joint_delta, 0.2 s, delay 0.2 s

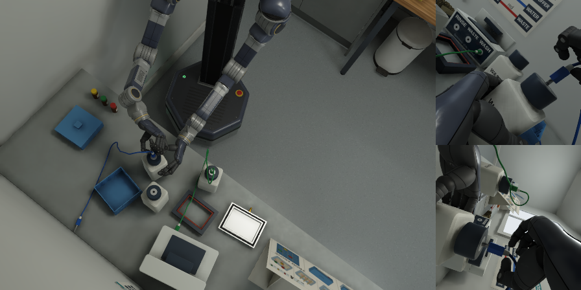R joints 13 43 -21 72 65 -53 -121, 705 -74 214, 92 15 -37, -14 99 6, 10, tips 18 29 106, 18 65 108, 6 44 74, -10 40 66, -22 39 59. L joints -35 30 20 50 5 10 68, 687 -68 92, 59 -80 -10, -81 -59 -6, 91, tips 15 8 123, 21 -100 126, 4 -96 125, -12 -95 122, -28 -96 106. Torso joints 579. Base. Camera 1124 158 1652, -35 0 -94, -27 96 10

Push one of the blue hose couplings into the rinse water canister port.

R500500500501499500501491t500505500i501491500m500500500l500500500 L501494497502499498501485t498495501i501502501m500508500r500500500l501501501 B500500500
